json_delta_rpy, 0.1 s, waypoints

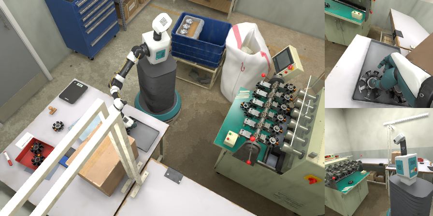R 525 -440 853, -12 28 -95, 92 40 0, 25, tips 15 19 124, 15 75 125, 6 44 74, -10 40 66, -22 39 59. Base. Camera 1403 -580 2469, -48 22 -85, 42 91 0

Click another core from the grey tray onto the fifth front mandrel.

{"arm": {"position": {"x": 0.5, "y": 0.6, "z": -17.2}, "rotation": {"roll": 0.2, "pitch": -0.2, "yaw": -0.1}, "thumb": {"thumb_x": 0.1, "thumb_y": 0.1, "thumb_z": 0.0}, "index": {"index_x": -0.3, "index_y": -0.3, "index_z": 0.0}, "middle": {"middle_x": -0.1, "middle_y": 0.0, "middle_z": 0.3}, "ring": {"ring_x": -0.1, "ring_y": 0.3, "ring_z": -1.7}, "little": {"little_x": 0.3, "little_y": 0.0, "little_z": 0.7}}, "base": {"forward": 0.0, "left": -0.1, "turn_left": 0.0}}
